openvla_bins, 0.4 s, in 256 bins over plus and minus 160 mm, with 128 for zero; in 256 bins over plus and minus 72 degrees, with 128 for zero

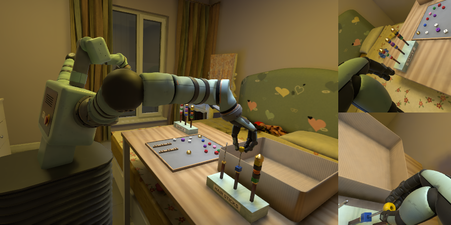R 236 114 586, -5 97 23, 100 6 -2, 12, tips 12 26 105, 18 50 106, 3 50 105. L -244 -179 1257, -5 97 23, -100 -4 -5, 81, tips 13 10 103, 18 -89 104, 3 -90 105. Base. Camera 1209, 5 -97 -23

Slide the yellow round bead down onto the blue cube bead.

126 160 136 128 128 128 0 128 128 128 128 128 128 128 128 128 128 128 128 128 128 128 255 128 128 128 128 128 128 128 128 128 128 128 128
